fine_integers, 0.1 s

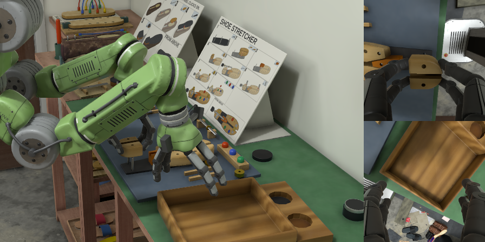R 403 -350 143, 23 -1 -97, 50 -86 12, 126, tips 18 -74 147, 18 74 147, -18 74 147, -18 -74 147. L 380 -45 84, 0 0 -100, -100 5 0, 45, tips 19 30 146, 18 -31 146, -18 -31 146, -18 31 146. Base. Camera -99 -1367 816, 39 82 -43, 91 -42 2
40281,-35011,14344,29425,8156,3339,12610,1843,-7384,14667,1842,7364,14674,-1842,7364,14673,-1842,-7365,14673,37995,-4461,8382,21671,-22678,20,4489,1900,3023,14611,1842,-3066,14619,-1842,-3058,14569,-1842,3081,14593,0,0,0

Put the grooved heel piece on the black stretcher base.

40280,-35016,14338,29417,8154,3334,12610,1843,-7381,14669,1842,7362,14675,-1842,7362,14675,-1842,-7362,14675,37952,-4495,7827,21663,-22663,74,2990,1849,1293,14183,1842,-435,13825,-1842,-535,13829,-1842,397,13797,-2,-5,1
